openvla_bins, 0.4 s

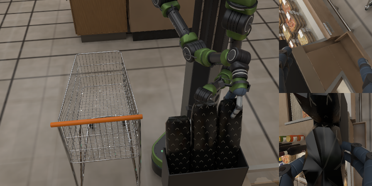R 379 83 1287, -20 95 26, -12 -28 95, 44, tips 0 -23 143, 12 38 146, -12 39 146. L 286 215 1713, -36 91 22, 52 0 86, 126, tips 0 75 145, 12 -74 147, -12 -74 147. Camera 2346, -2 -73 -68

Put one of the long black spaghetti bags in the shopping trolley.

129 114 105 133 127 129 57 128 128 128 128 127 128 128 126 127 128 128 128 128 128 128 255 128 128 128 128 128 128 128 128 128
